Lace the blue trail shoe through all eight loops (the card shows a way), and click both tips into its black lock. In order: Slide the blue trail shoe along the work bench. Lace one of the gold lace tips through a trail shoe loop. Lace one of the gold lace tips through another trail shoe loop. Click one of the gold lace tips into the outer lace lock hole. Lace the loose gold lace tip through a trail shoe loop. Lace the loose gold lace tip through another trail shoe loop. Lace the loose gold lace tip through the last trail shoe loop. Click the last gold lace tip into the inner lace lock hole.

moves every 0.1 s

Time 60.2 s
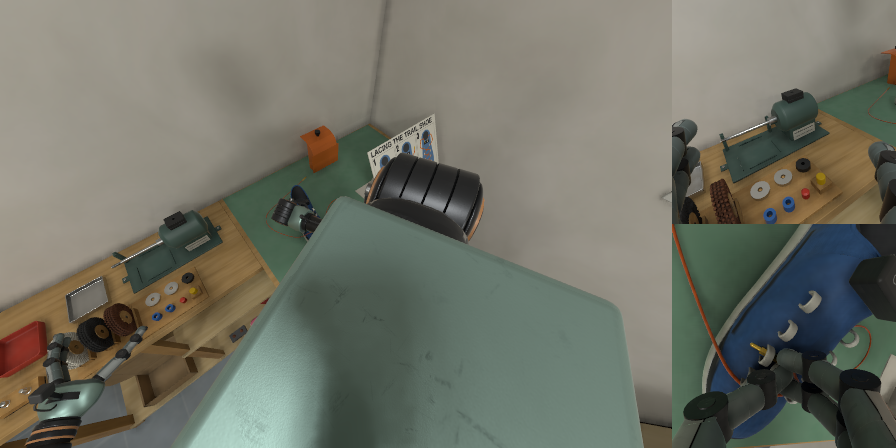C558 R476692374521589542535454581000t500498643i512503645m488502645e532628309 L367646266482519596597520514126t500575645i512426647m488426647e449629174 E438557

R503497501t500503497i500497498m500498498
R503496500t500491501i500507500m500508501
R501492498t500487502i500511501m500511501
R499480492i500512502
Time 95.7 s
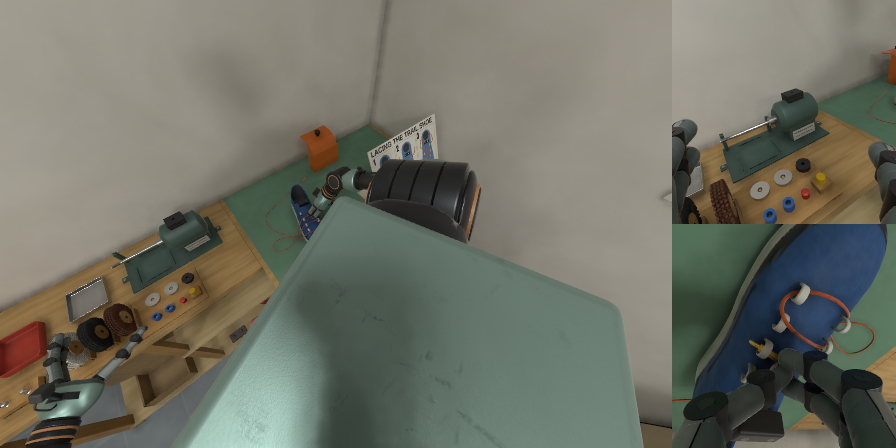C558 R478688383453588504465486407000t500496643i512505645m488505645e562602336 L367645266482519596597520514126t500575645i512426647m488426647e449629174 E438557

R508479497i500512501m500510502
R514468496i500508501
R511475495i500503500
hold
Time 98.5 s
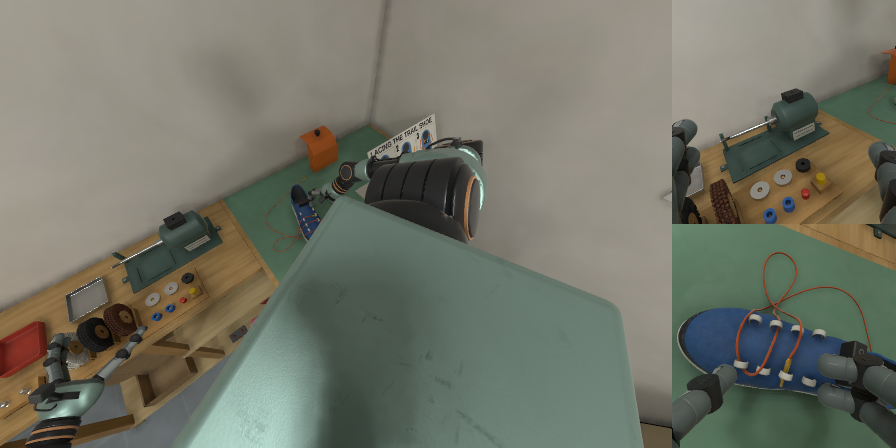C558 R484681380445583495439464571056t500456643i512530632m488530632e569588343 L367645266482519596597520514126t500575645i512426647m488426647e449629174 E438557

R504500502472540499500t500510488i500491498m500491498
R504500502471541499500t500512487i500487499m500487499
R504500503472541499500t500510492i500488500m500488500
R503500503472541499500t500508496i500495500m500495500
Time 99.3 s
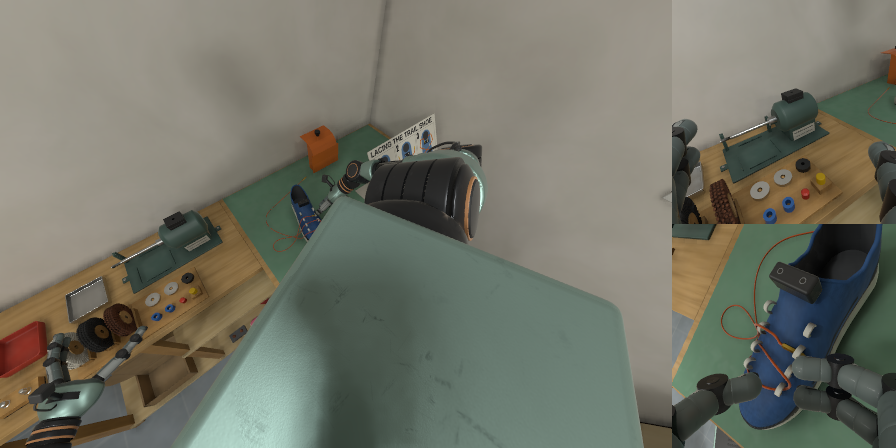C558 R487683383439579493545541579018t500478630i512514631m488514631e569590342 L367645266482519596597520514126t500575645i512426647m488426647e448629174 E438557

R502503501469539500500t500506498i500495498m500495498
R502503500469539500500t500505500i500499500m500499500
R502504500468540500500i500500501
R502504500467538500500t500505501i500502501
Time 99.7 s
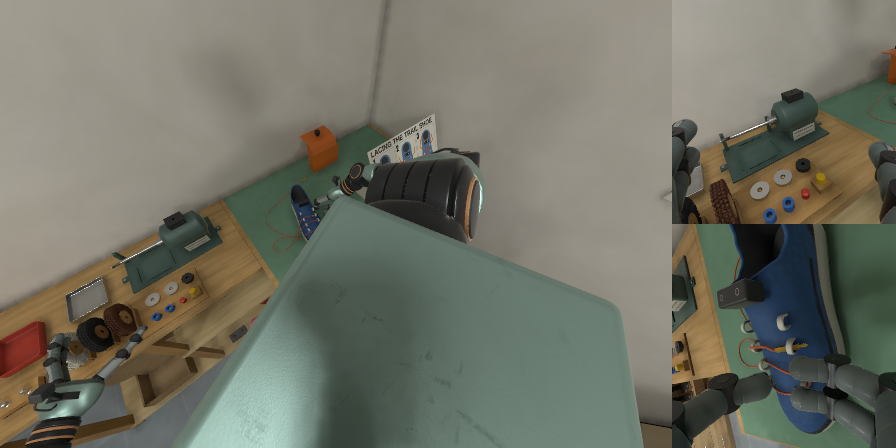C558 R487685384435576494573565521012t500483629i512512630m488512630e569593340 L367645266482519596597520514126t500575645i512426647m488426647e448629174 E438557

R501505499466538500500t500503498i500498499m500498499
R501505499466538500500t500502500i500501500m500501500
R501506499466538500500
R500505499468535501500
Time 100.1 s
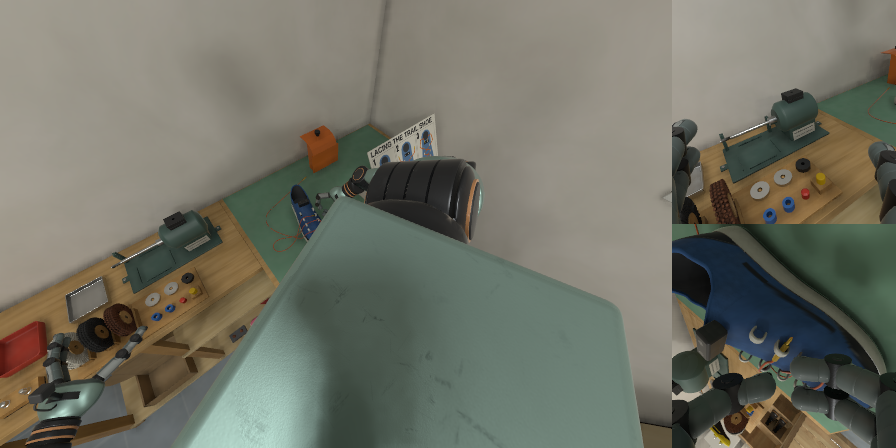C558 R487687384431572494565558451010t500486629i512513630m488512630e567597337 L367645266482519596597520514126t500575645i512426647m488426647e448629174 E438557

R500503499479523501500
hold
R501499499499501500500
R501498499500500500500
hold
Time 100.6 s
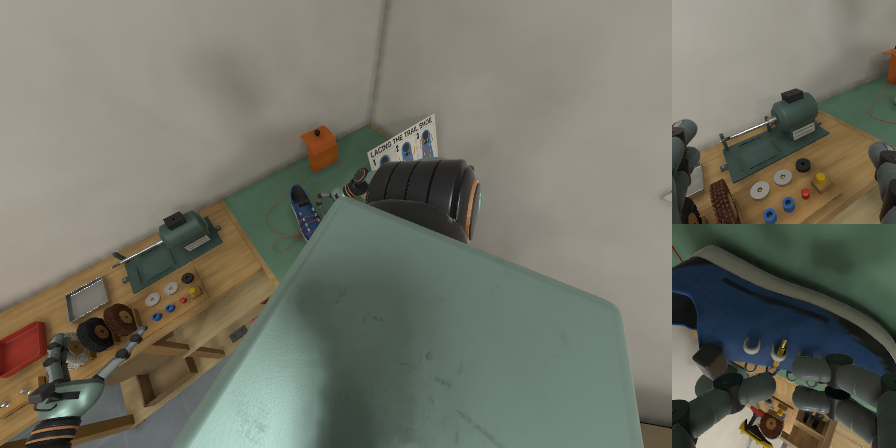C558 R487688384429570494557551436010t500486629i512513630m488513630e567598336 L367645266482519596597520514126t500575645i512426647m488426647e448629174 E438557

hold
R497511504
R493521509501500499500
R490522507
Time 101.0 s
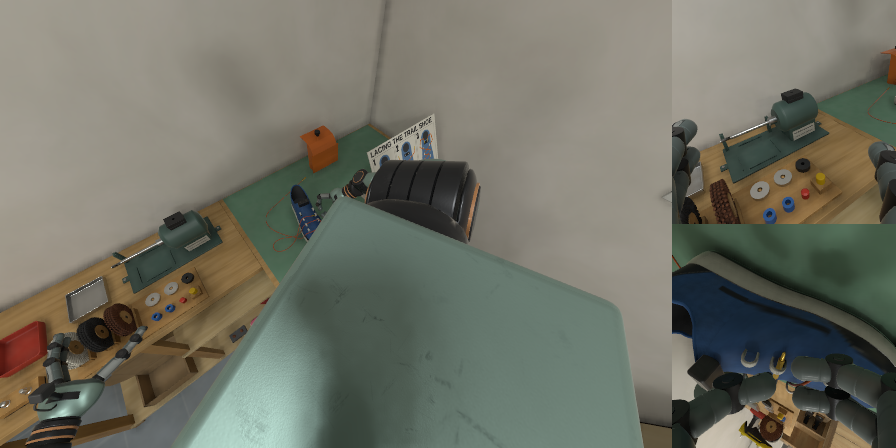C558 R486692386429571494557551436010t500486629i512513630m488513630e562604335 L366645266481519596597520515126t500575645i512426647m488426647e448629174 E438557

R491515503
R493509499500500500500
R495505498
hold
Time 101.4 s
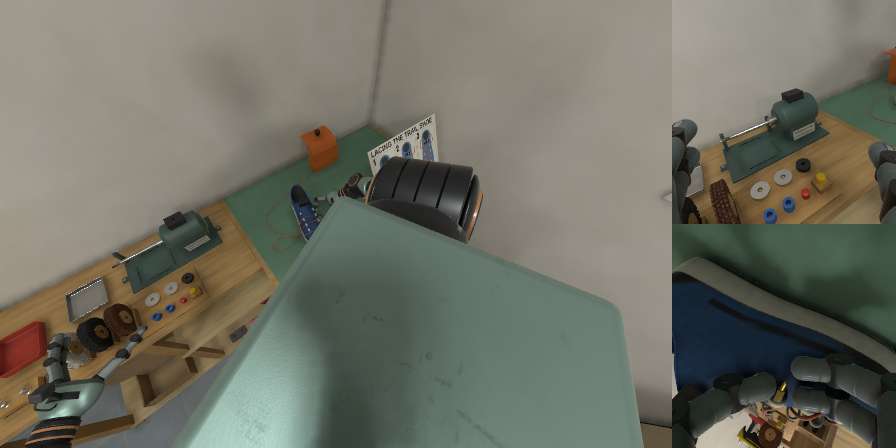C558 R483697387430571494557551436010t500486629i512513630m488513630e556609334 L367645266482519596597520514126t500575645i512426647m488426647e449629174 E438557

hold
hold
Rm500500501
Rt500504500i500496500m500497501
Rt500505500i500495500m500496500
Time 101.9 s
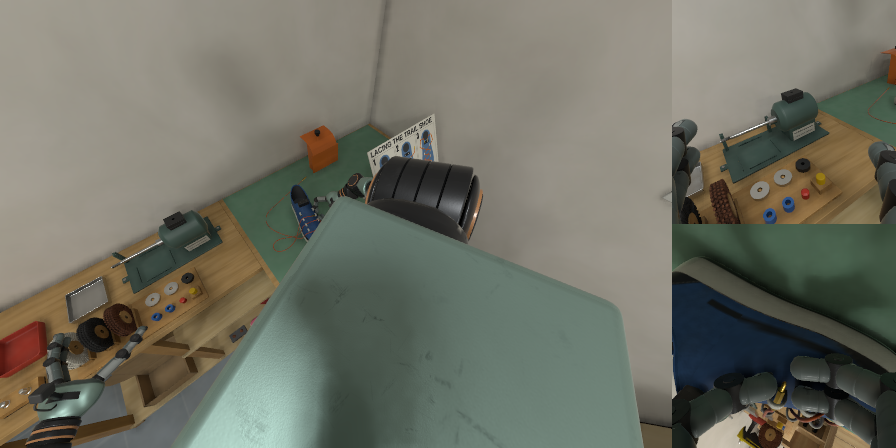C558 R483697387430571494557551436007t500488629i512512630m488512631e555609334 L367645266482519596597520514126t500575645i512426647m488426647e448629174 E438557

Rm500495500
R500499498t500504500i500495500m500495500
Rt500503500i500495500m500495500
R500499498t500504500m500496500
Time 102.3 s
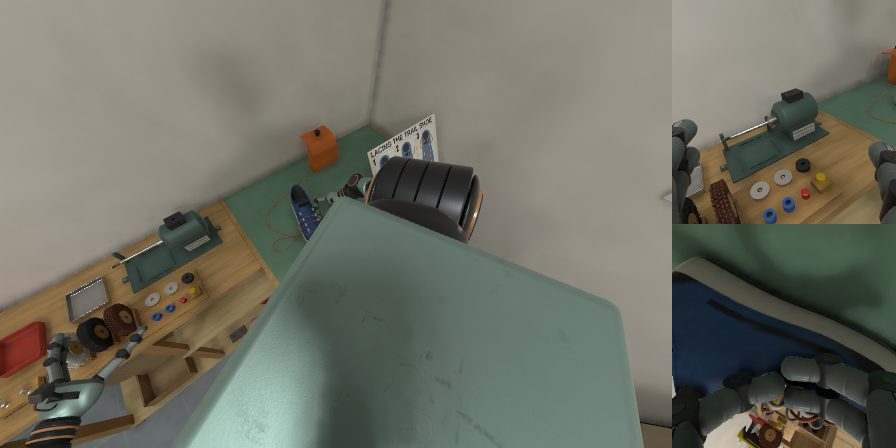C558 R483698386430571494557551436000t500492629i512506631m488507631e555609334 L367645266482519596597520514126t500575645i512426647m488426647e448629174 E438557

Rt500500499i500500499m500499499
Rt500502498i500499498m500498498
Rt500504496i500497497m500496496
Ri500496498m500495497
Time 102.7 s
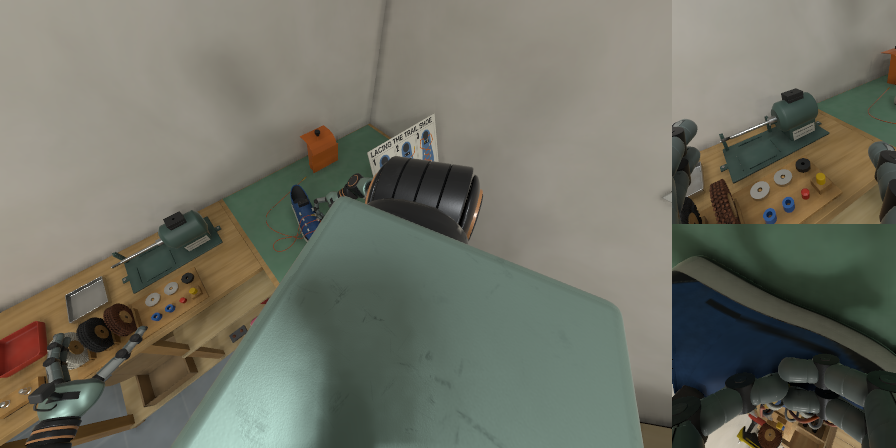C558 R483698386430571494557551436000t500494627i512504629m488506630e555609334 L367645266482519596597520514126t500575645i512426647m488426647e449629174 E438557

Rt500505497i500496498m500494497
Rt500501500i500499500m500496499
Rm500497499
hold
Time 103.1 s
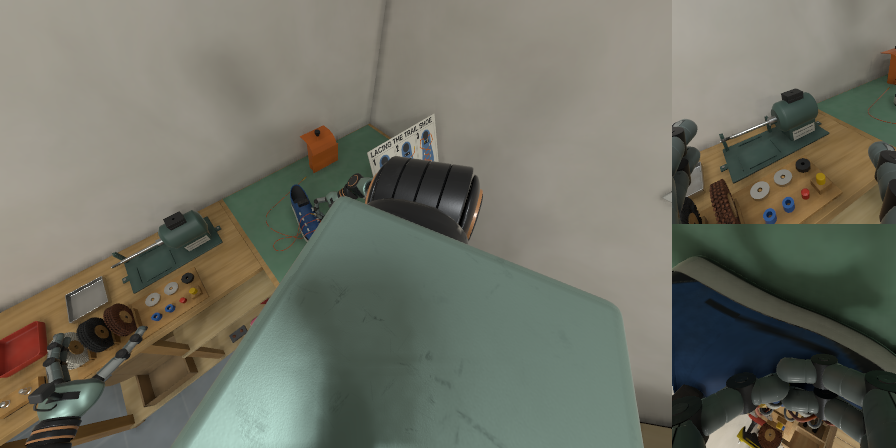C558 R483698386430571494557551436000t500494628i512504629m488505630e555609334 L367645266482519596597520514126t500575645i512426647m488426647e448629174 E438557

Ri500499500
R500499499501499499500
R502498501504498497500
R503497502507496494500t500502499m500497499
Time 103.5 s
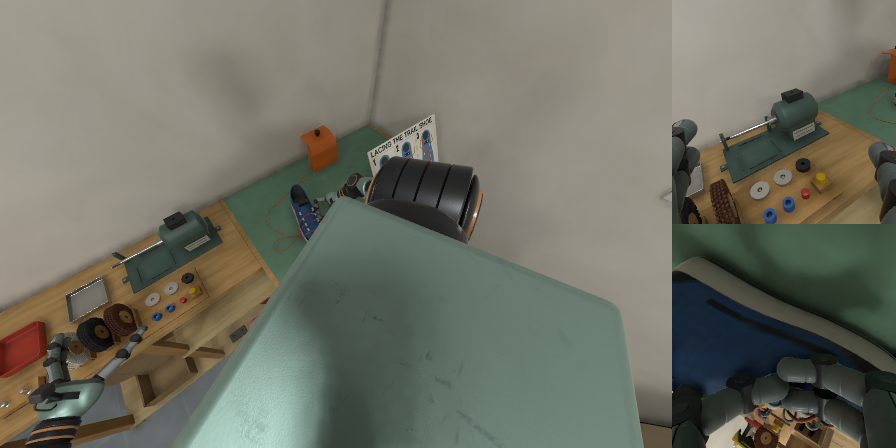C558 R483697387432573495560552439000t500494628i512504629m488505630e556609334 L367646266482519596597520514126t500575645i512426647m488426647e449629174 E438557

R504498502508494493500
R504498500508493492500
R503499498508493492500i500498499
R502499497508492491500
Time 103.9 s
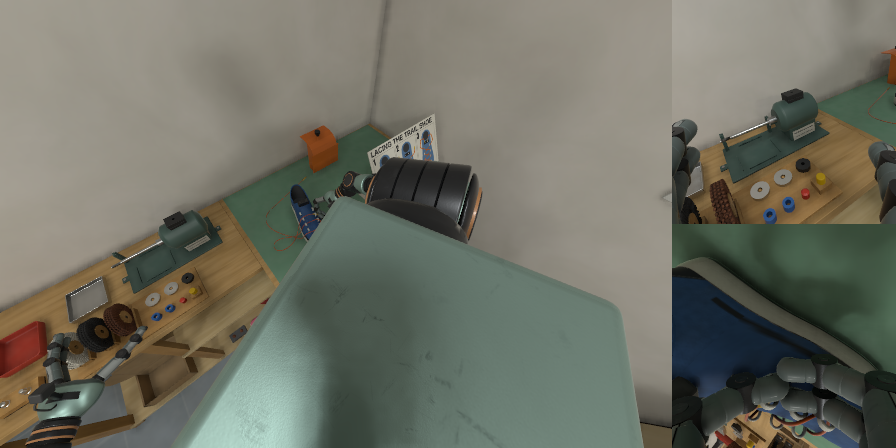C558 R485698387441581498571551451000t500494628i512504629m488504630e558607335 L367645266482519596597520514126t500575645i512426647m488426647e449629174 E438557

R502500496509492490500t500501499i500499500
R502499498510492490500
R502498500510492491500
R502498501509494492500t500502499i500498499
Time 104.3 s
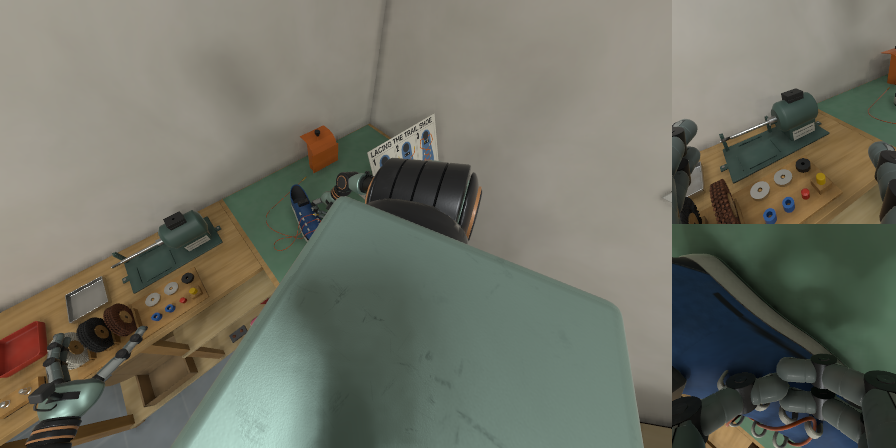C558 R485698387452588503582546466000t500494628i512504630m488504630e559606335 L367645266482519596597520514126t500575645i512426647m488426647e449629174 E438557

R503498501508496494500m500498499
R503498502506497496500t500503499
R505499502
R506500502t500502499
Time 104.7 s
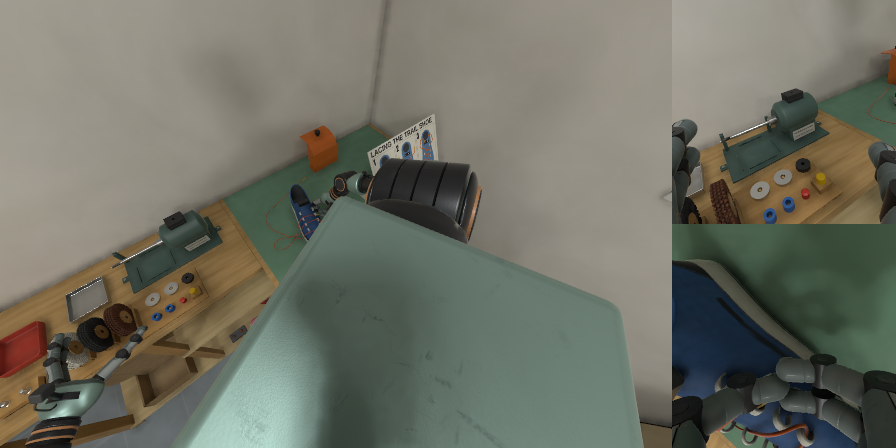C558 R487698389457590507585544472000t500494628i512503630m488504630e560605335 L367645266482519596597520514126t500575645i512426647m488426647e449629174 E438557

R508501502m500498499
R509501502
R510501503
R511502504
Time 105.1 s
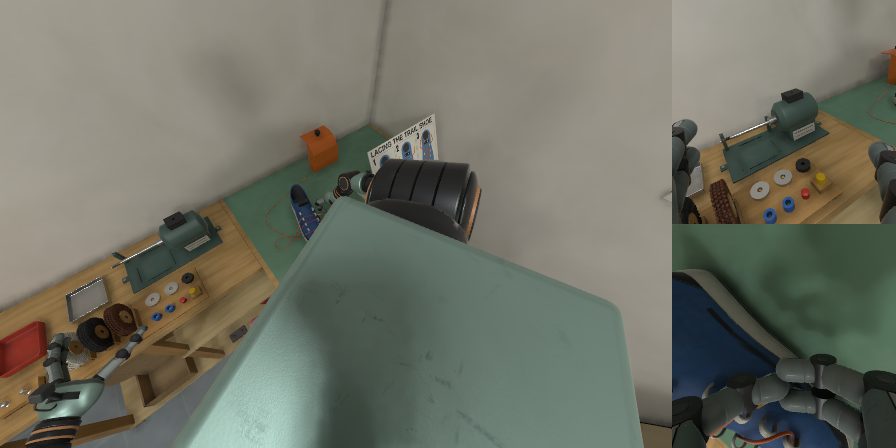C558 R490699390456590507585544472000t500494628i512503630m488504630e561604335 L367645266482519596597520514126t500575645i512426647m488426647e449629174 E438557

R512503504
R512503504
R509502503
hold
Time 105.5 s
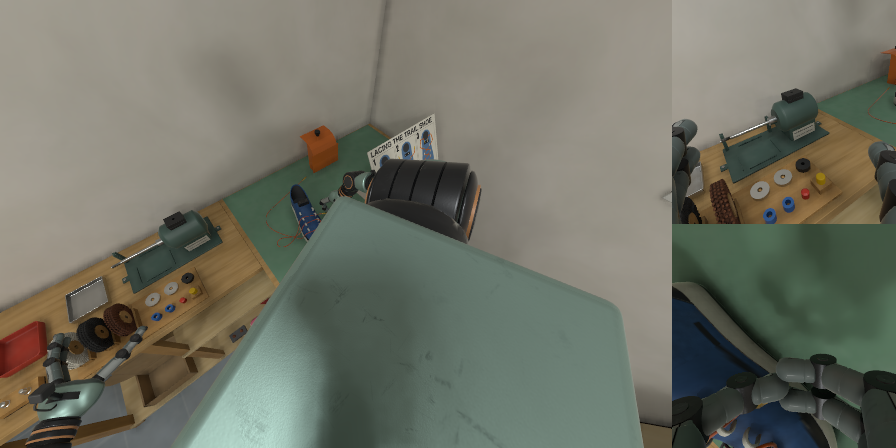C558 R494700392456590507585544472000t500494628i512503630m488504630e561604335 L367645266482519596597520514126t500575645i512426647m488426647e448629174 E438557

hold
hold
hold
R517507509499499490500
R534515518498499481500
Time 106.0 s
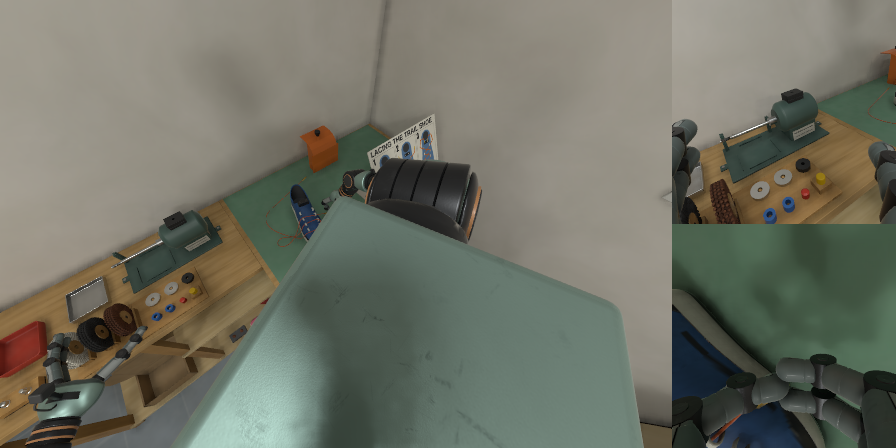C558 R499702395464593506589536472000t500494628i512503630m488504630e560604336 L367645266481519596597520515126t500575645i512426647m488426647e448629174 E438557

R538517518496500479500
R534515511495501480500
R526511505495501483500
R518508501496501487500
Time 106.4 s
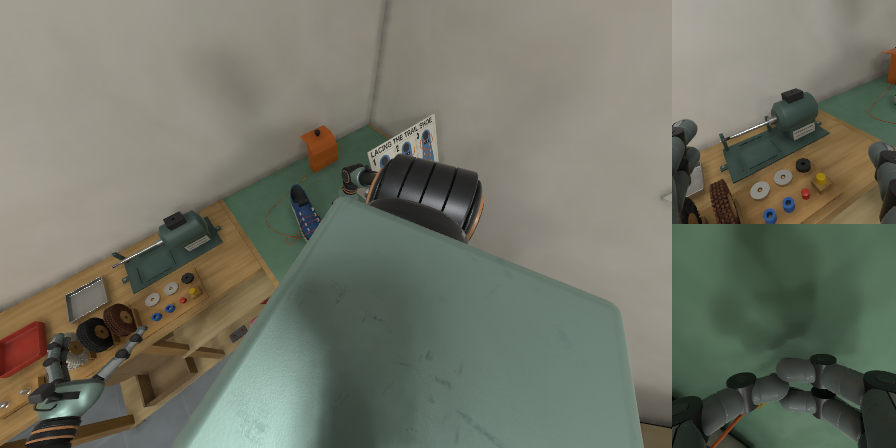C558 R512709398488599499595511470000t500494628i512503630m488504630e550608338 L367645266481519596597520514126t500575645i512426647m488426647e449629173 E438557

R508508499498501492500
R500508498499501495500
R492508495
R489507494500500500500
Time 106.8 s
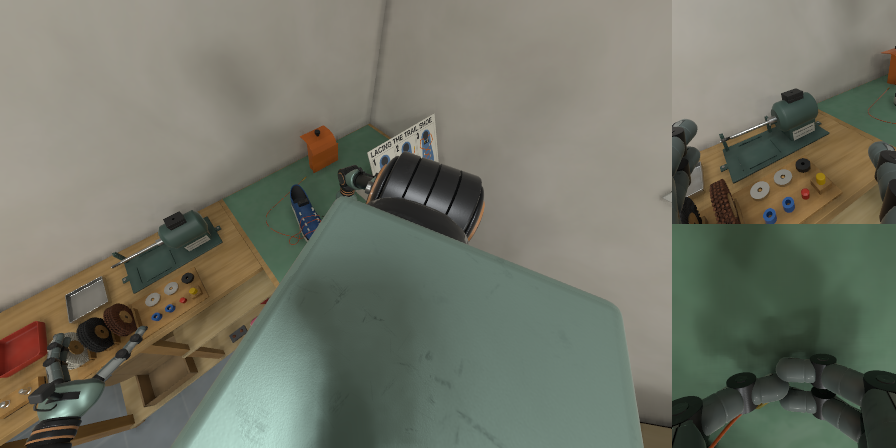C558 R511712398494600497595504469000t500494628i512503630m488504630e543610338 L367645266481519596597520515126t500575645i512426647m488426647e449629174 E438557

R492505495
hold
R500499499
hold
Ri500499500
Rt500499500i500502500m500501500
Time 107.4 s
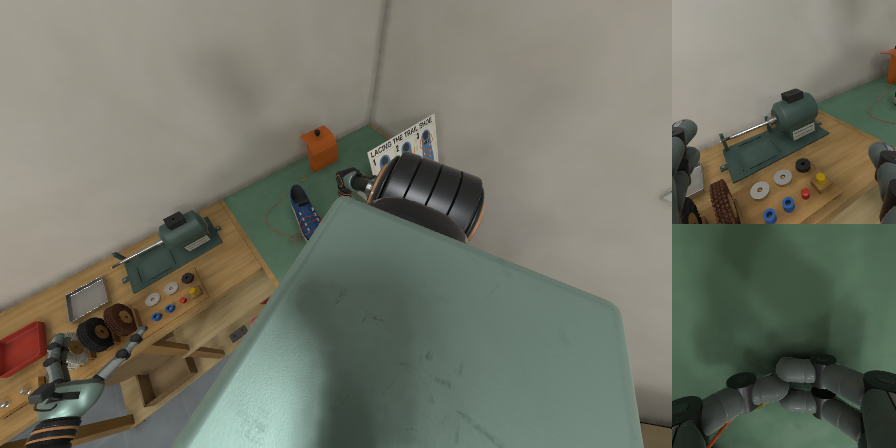C558 R510714397494600497595505469000t500494628i512503630m488504630e541611338 L367645266482519596597520514126t500575645i512426647m488426647e449629174 E438557

Rt500494501i500507501m500506501
Rt500491502i500510501m500510501
Rt500492501
hold
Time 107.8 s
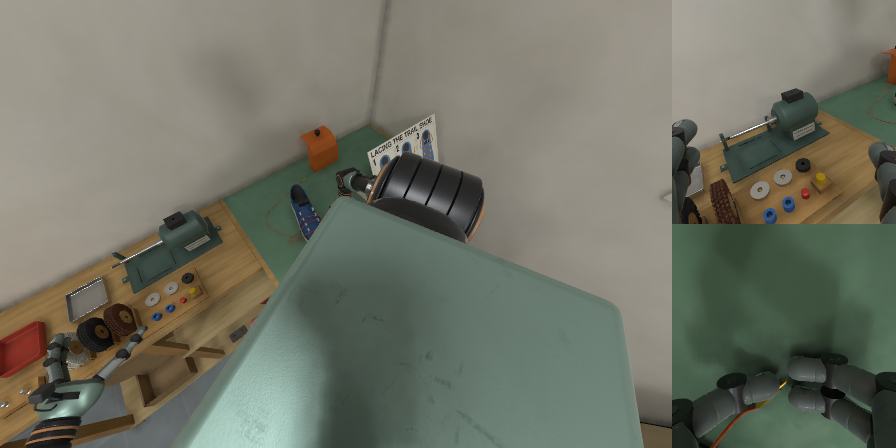C558 R510714397494600497595505469008t500487630i512511631m488512631e541611338 L367646266482519596597520514126t500575645i512426647m488426647e449629174 E438557

hold
hold
R500497499
R501490499
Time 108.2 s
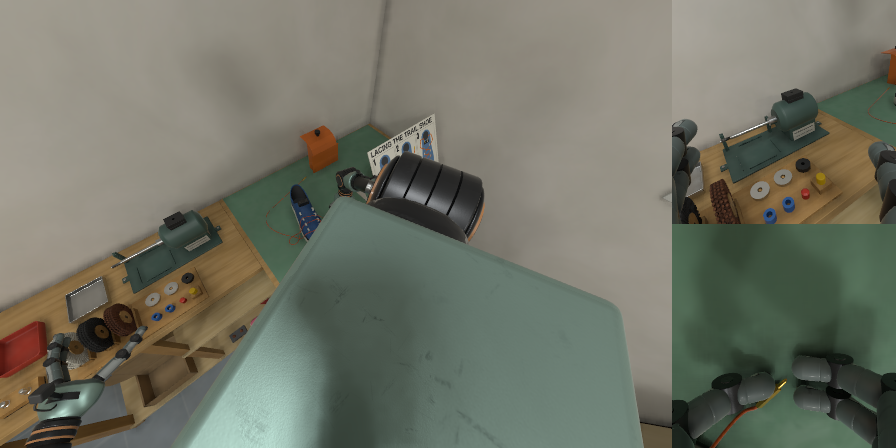C558 R510713397494600497595505469011t500485630i512513631m488514631e541611338 L367645266482519596597520514126t500575645i512426647m488426647e449629174 E438557

R501480500
R502465500
R501455498
R500467497
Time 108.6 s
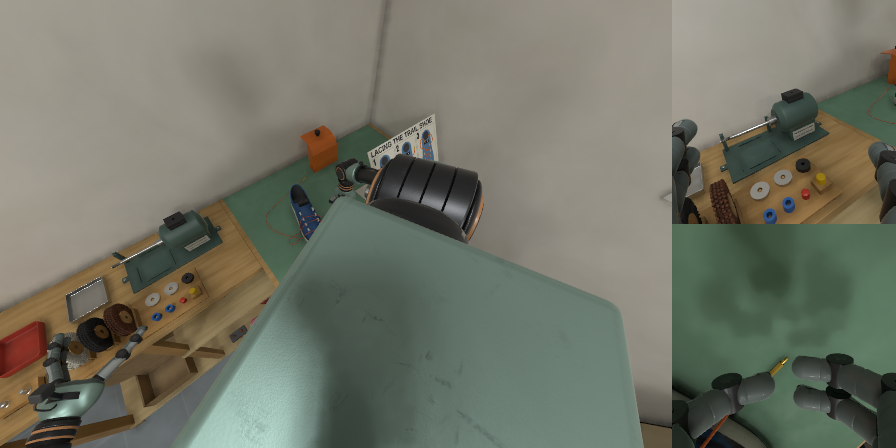C558 R510701397494600498595505469012t500485630i512514631m488514631e552605339 L367645266482519596597520514126t500575645i512426647m488426647e449629173 E438557

R500486497
hold
hold
Ri500501500
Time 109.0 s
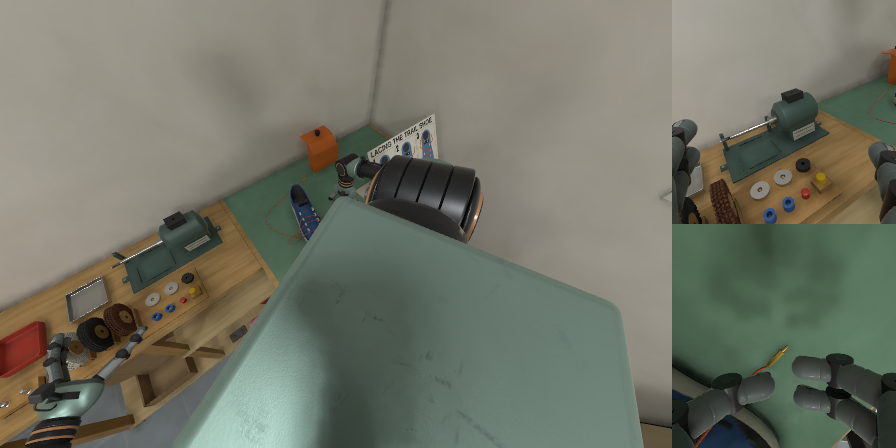C558 R510698397494600497595505469012t500485630i512514631m488514631e555603340 L367646266482519596597520514126t500575645i512426647m488426647e449629174 E438557

Rt500493507i500507506m500507506
R501499499t500476516i500525516m500525516
Rt500458518i500541517m500541517
Rt500453510i500548510m500548510
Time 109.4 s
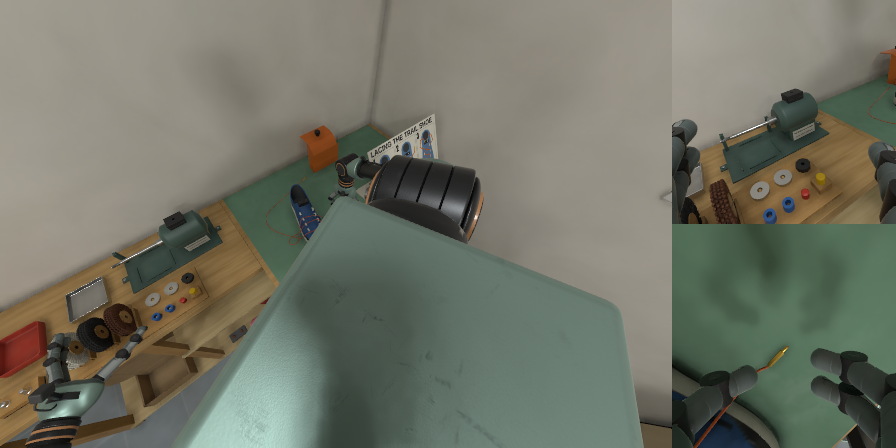C558 R510698397494600497595505469055t500464645i512535646m488535646e554603340 L367645266482519596597520514126t500575645i512426647m488426647e448629174 E438557

Rt500463501
Rt500478497i500521498m500521498
Ri500510497m500510497
Ri500506498
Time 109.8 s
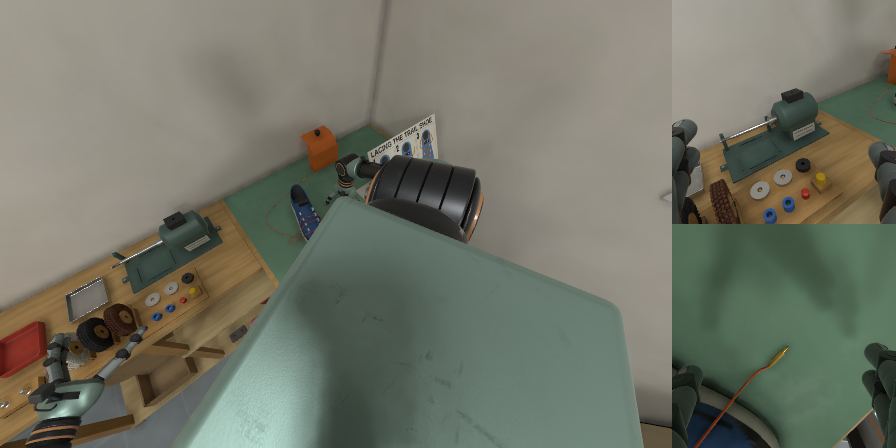C558 R510698397494600497595505469126t500426646i512571648m488571648e554603340 L367646266482519596597520514126t500575645i512426647m488426647e449629174 E438557

R500498499501497500500t500504499i500498499m500498499
R499499498502480500500t500512500i500488500m500489500
R499499497502462500500m500488500
R498499497502453501500t500510500i500489500m500489500
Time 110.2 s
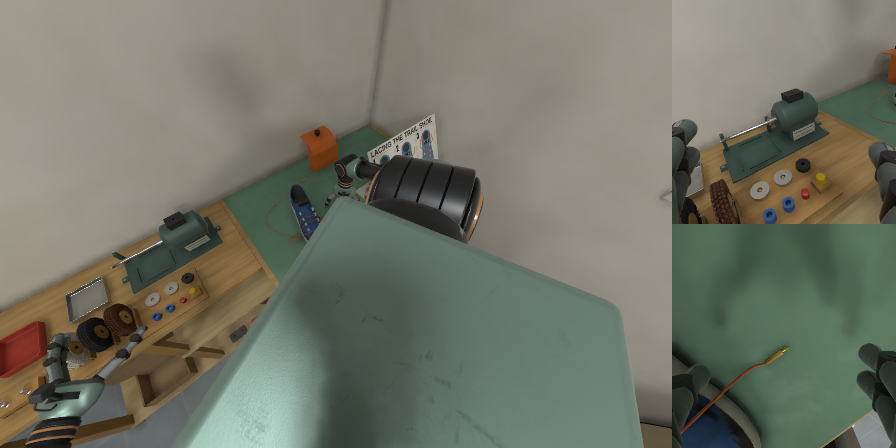C558 R509698397495600498600505494111t500435646i512563647m488563647e554603340 L367645266482519596597520514126t500575645i512426647m488426647e449629174 E438557

R497499498503451501500t500507499i500490499m500490499
R497500497503450501500t500506500i500489500m500489500
R497499497503450500500t500505500i500489500m500489500
R498499497503450500500t500506500i500488500m500488500
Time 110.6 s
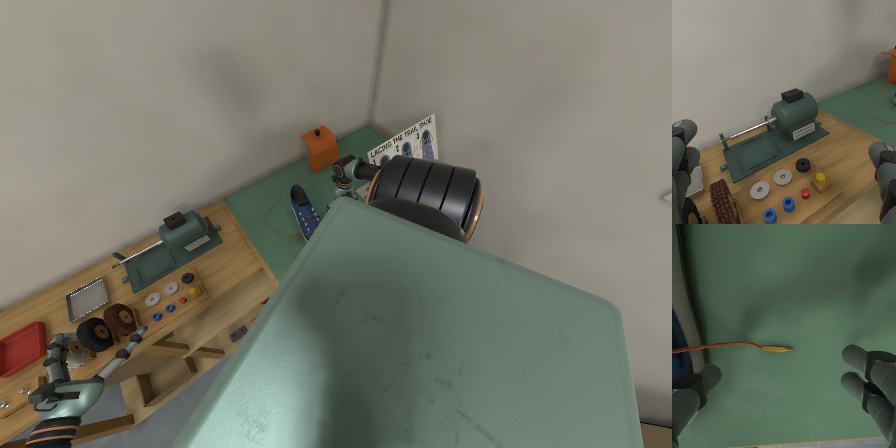C558 R508698396495600498579505561091t500443646i512551647m488551647e553604340 L367645266482519596597520514126t500575645i512426647m488426647e449629174 E438557

R498499498503451501500t500508500i500488500m500488500
R498499497502450501500t500508500i500488500m500488500
R498499497502451500500t500509500i500488500m500488500
R497499497502450500500t500509500i500488500m500488500
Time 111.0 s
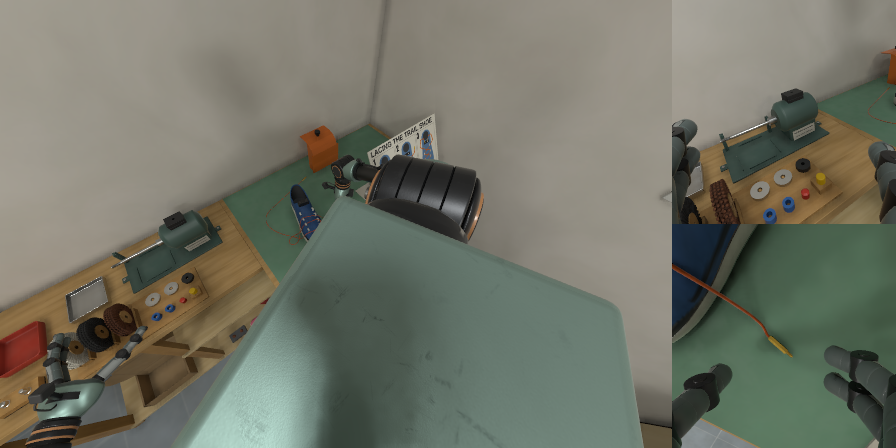C558 R507699395496600498522503597068t500452646i512537647m488537647e553605339 L367645266482519596597520514126t500575645i512426647m488426647e449629174 E438557

R497499498502450500500t500509500i500488500m500488500
R497499498502450500500t500509500i500488500m500488500
R498499497502450500500t500511500i500488500m500488500
R498499497502450500500t500512500i500488500m500488500
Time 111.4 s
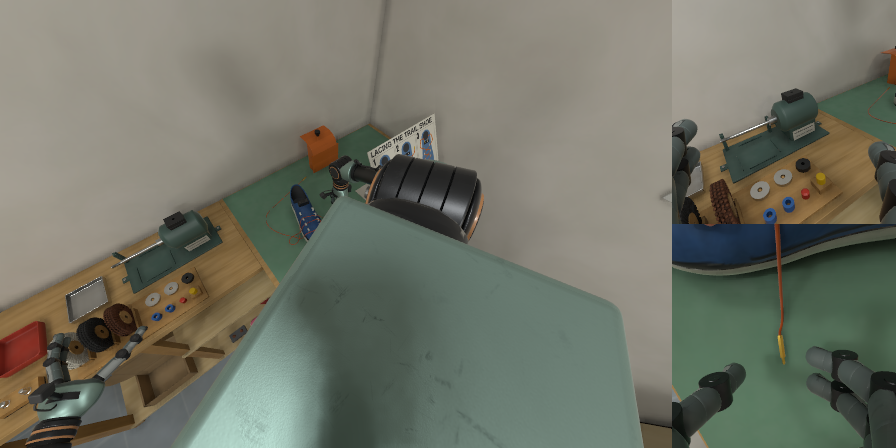C558 R506699395497600499454500589043t500463646i512523647m488523647e552606339 L367646266482519596597520514126t500575645i512426647m488426647e449629174 E438557

R498499498501450500500t500512500i500494500m500494500
R498499498501451500500t500513500i500495500m500495500
R498499498501450500500t500513500
R498499497501451500500t500504499i500496499m500495499
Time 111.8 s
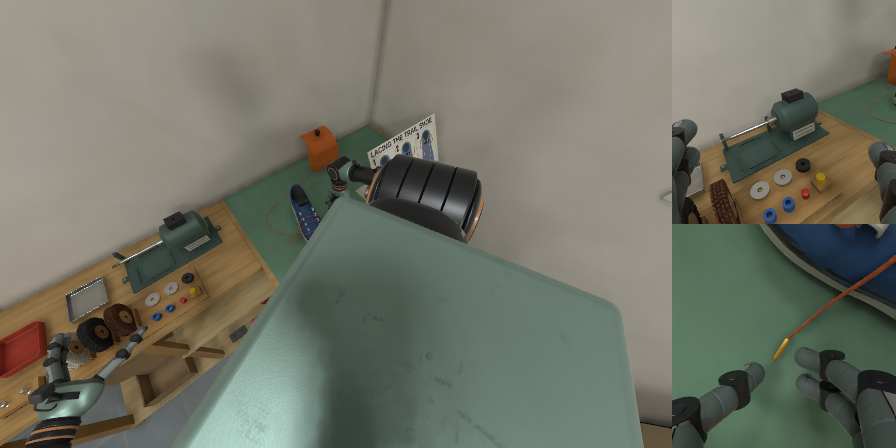C558 R505699394498600499407499538020t500478646i512516647m488516647e551607339 L367645266482519596597520514126t500575645i512426647m488426647e449629174 E438557

R497499498501450500500t500504500i500499500m500499500
R497499498501451500500t500503500
R497499498501450500500i500501500
R497499497501450500500m500501500
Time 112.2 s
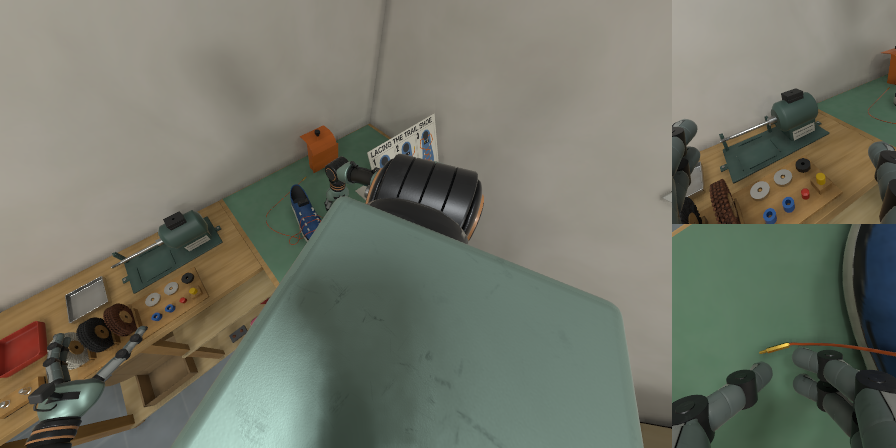C558 R504699394499600499405499469014t500483646i512515647m488514647e550607338 L367645266482519596597520514126t500575645i512426647m488426647e449629174 E438557

R497499497501451500500
R498499498501450500500
R498498498501454499500
R499498498501469499500
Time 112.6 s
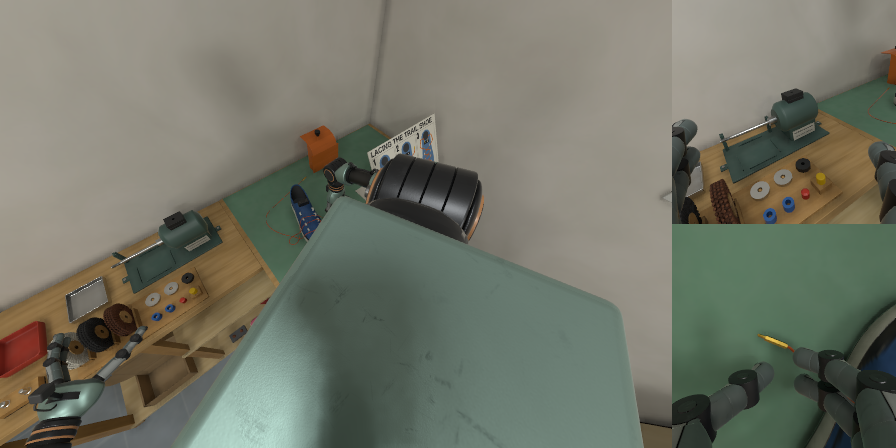C558 R502699394500600500446500416014t500484646i512515647m488515647e550608338 L367645266482519596597520514126t500575645i512426647m488426647e449629174 E438557

hold
R501499499
hold
R501502499
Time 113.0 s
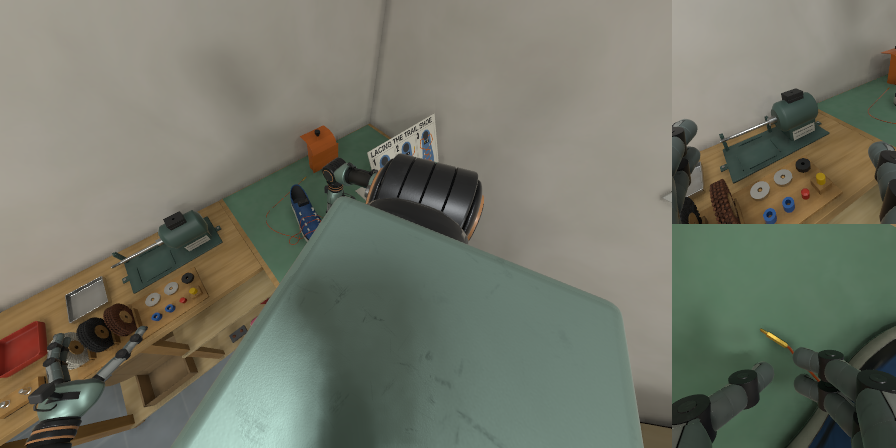C558 R502699394500600500456501410014t500484646i512515647m488515647e550608338 L367645266482519596597520514126t500575645i512426647m488426647e449629174 E438557

R501517500499501501500
R500532500499502501500
R499529499
R500518499
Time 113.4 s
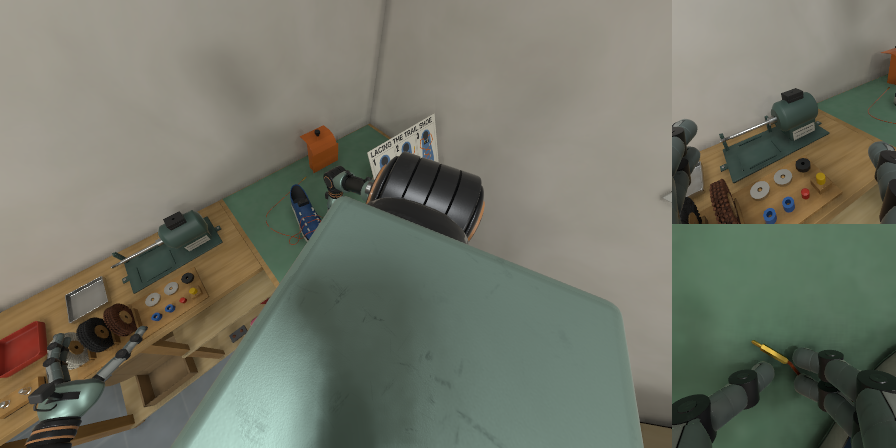C558 R502710394500600499454499411014t500484646i512515647m488515647e542613336 L367646266481519596597520515126t500575645i512426647m488426647e449629173 E438557

R501506499
hold
hold
hold
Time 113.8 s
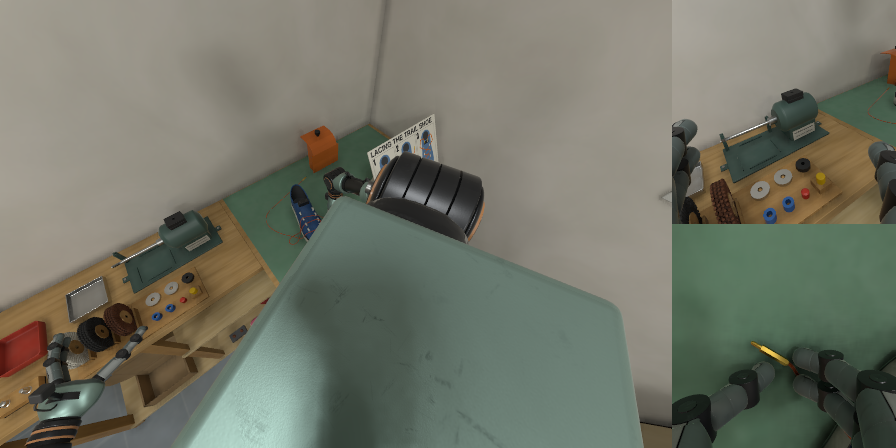C558 R502710394499600500454499411013t500484646i512515647m488514646e541613336 L367646266482519596597520515126t500575645i512426647m488426647e449629174 E438557

Rt500505500i500496500m500497501
Ri500495500m500496501
Rt500506500i500495500
Rt500506500i500495500m500495500
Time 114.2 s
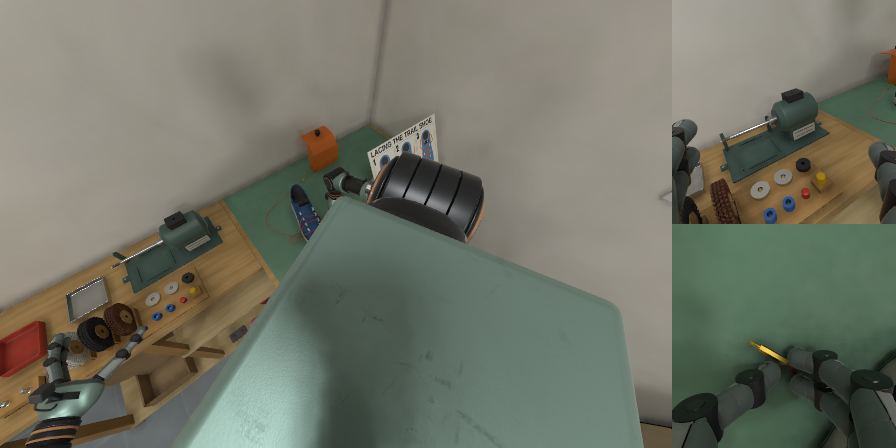C558 R502710394499600500454499411005t500489646i512510647m488512647e541613336 L367646266482519596597520515126t500575645i512426647m488426647e449629174 E438557

Rt500506500i500495500m500495500
Rt500506500i500495500m500495500
Rt500506500i500495500m500495500
Rt500505500i500495500m500496500
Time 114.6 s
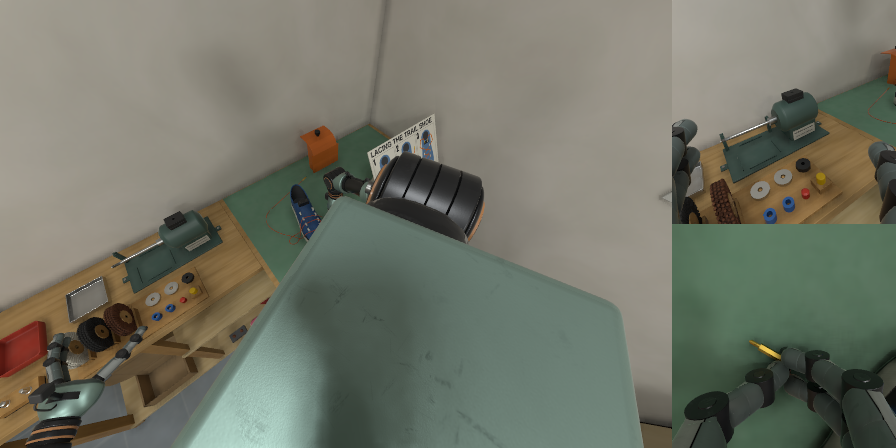C558 R502710394499600500454499411000t500496646i512506647m488506646e541613336 L367645266482519596597520515126t500575645i512426647m488426647e449629174 E438557

Ri500494500m500496501
Rm500495500
Rm500494500
Rt500508496i500494497m500495498
R502500500t500516492i500488494m500489495
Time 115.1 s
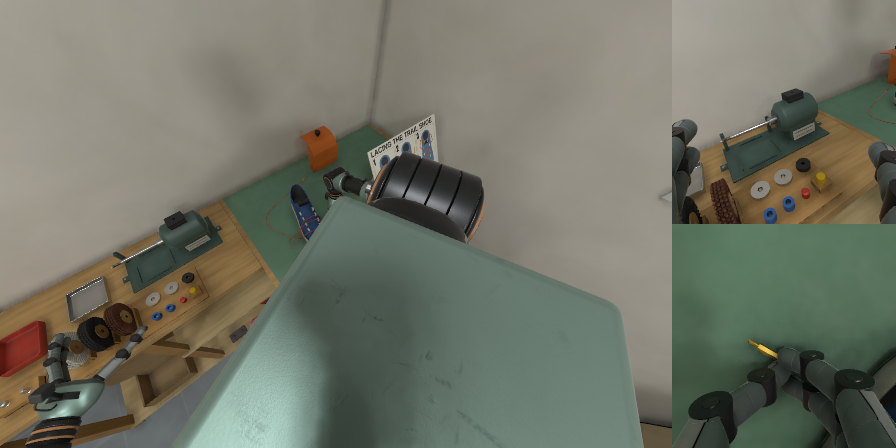C558 R502710394499600500454499411000t500496647i512503648m488504647e541613336 L367646266482519596597520515126t500575645i512426647m488426647e449629174 E438557

R502489500t500522486i500482490m500484491
R502478500t500522487i500482490m500483491
R501479500t500521487
Rt500516491i500486492m500489494
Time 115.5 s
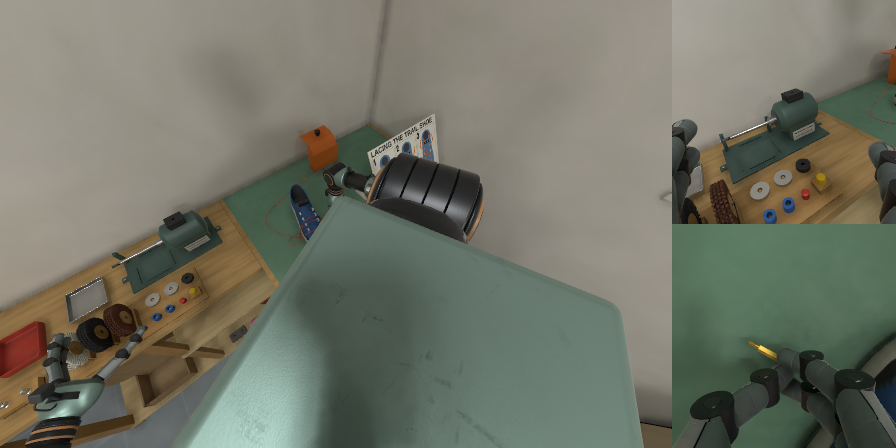C558 R502704394500600500454500411000t500499645i512503648m488502646e546610336 L367645266482519596597520514126t500575645i512426647m488426647e449629173 E438557

Rt500510495i500490495m500494497
hold
hold
R501499499
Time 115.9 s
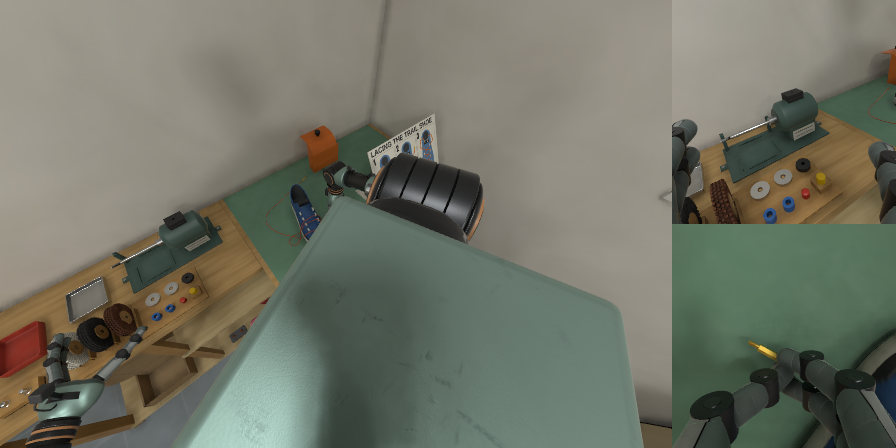C558 R502704394500600499454499411000t500499645i512503647m488503646e546610337 L367646266482519596597520514126t500575645i512426647m488426647e449629174 E438557

hold
hold
hold
hold
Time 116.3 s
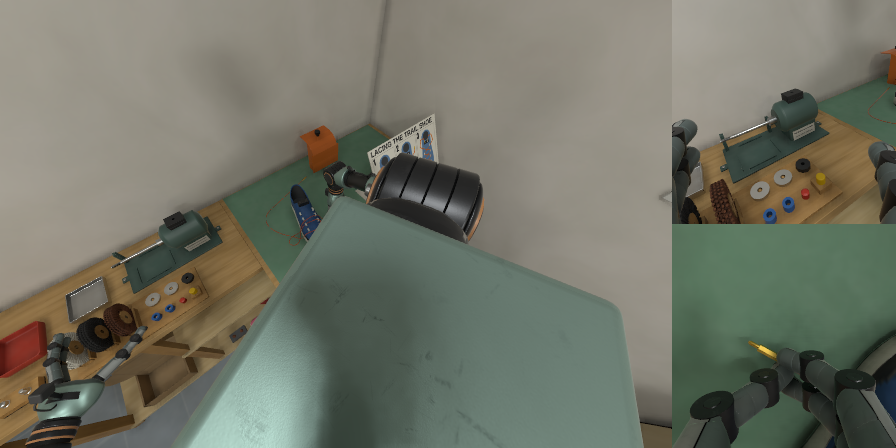C558 R502704394500600499454499411000t500499645i512503647m488503646e546610337 L367645266482519596597520514126t500575645i512426647m488426647e449629174 E438557

R495481512504503497500
R490463525509506495500
R488451532512507495500t500511494i500489495m500492496
R490452530512508495500t500512494m500491496
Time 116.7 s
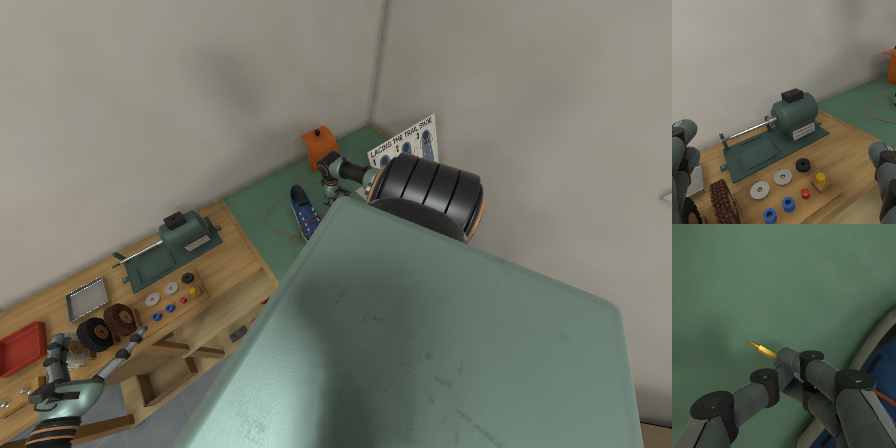C558 R500692402505599509449510415000t500499645i512503647m488503646e546607340 L367646266482519596597520514126t500575645i512426647m488426647e449629174 E438557

R490447530513509496500
R491447528514509496500t500513493i500488494m500490495
R493445526515510497500
R493444524516511498500t500514492i500487493
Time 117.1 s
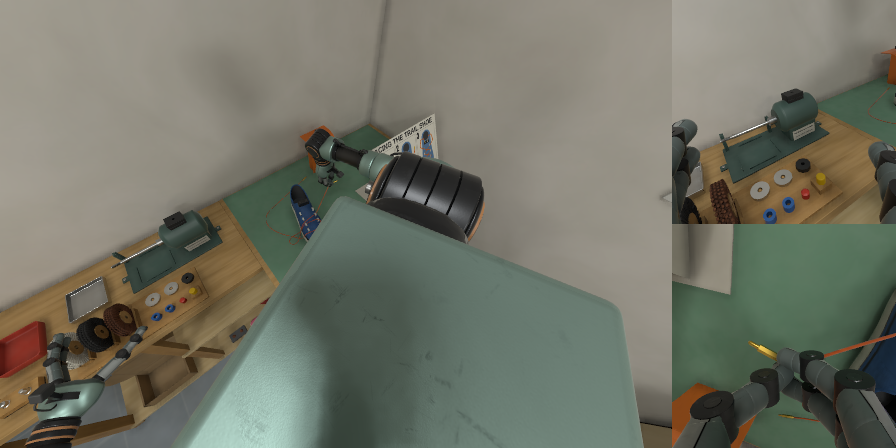C558 R496671415513596527440529426000t500499645i512503648m488503646e546601346 L367645266482519596597520514126t500575645i512426647m488426647e449629173 E438557

R494443522517511498500
R495442520517511499500t500515492i500486493m500489495
R496440518518512500500
R497438516518512502500t500516491i500485492m500488494
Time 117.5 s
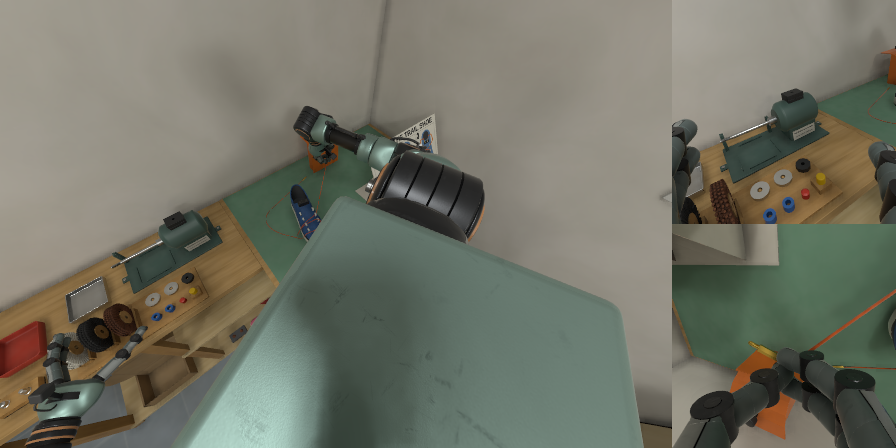C558 R494647424520586546430545445000t500499645i512503648m488503646e547595350 L367645266482519596597520514126t500575645i512426647m488426647e449629173 E438557

R497438513519512503500t500517490
R499437511520512504500m500488494
R500436507520513505500t500518489i500484491m500487493
R501439504519512505500
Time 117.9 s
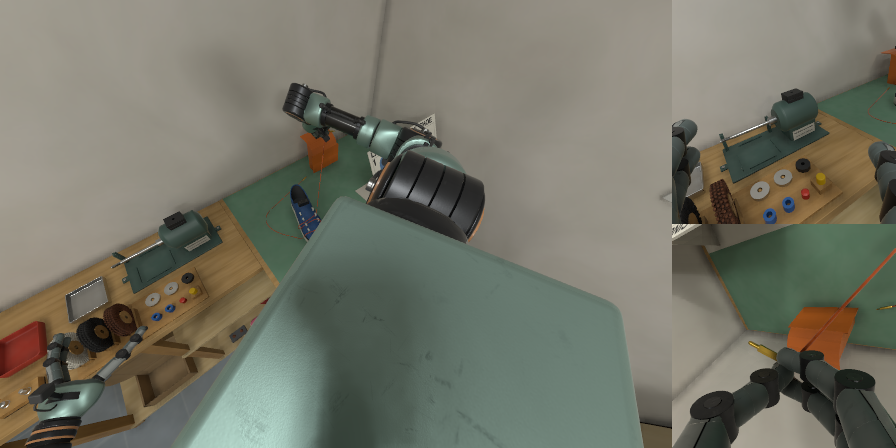C558 R493622430525573564420553472000t500499645i512503648m488503646e548588354 L367645266482519596597520514126t500575645i512426647m488426647e449629173 E438557

R501461501513508503500t500519489i500483491m500486493
Rt500521487i500481490m500485492
Rt500518489i500483491m500487493
Rt500512493i500488494m500492496
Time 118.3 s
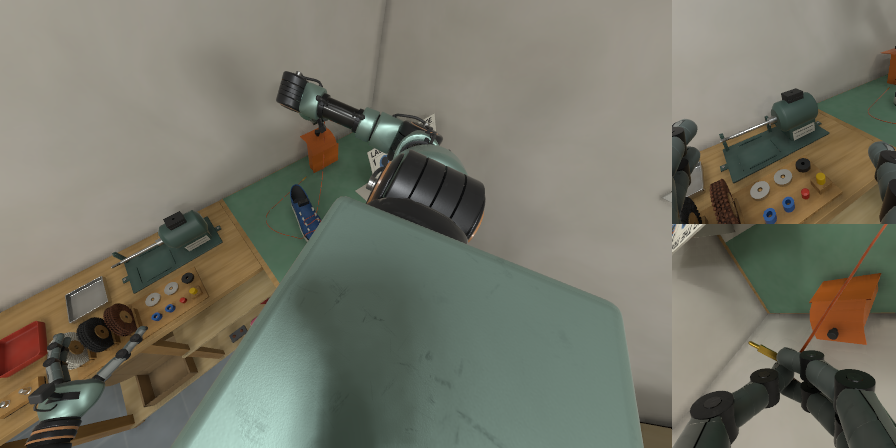C558 R493612431528566570417553484000t500499645i512503647m488502646e547586355 L367646266482519596597520514126t500575645i512426647m488426647e449629174 E438557

Rt500510495i500490495m500494497
hold
hold
hold
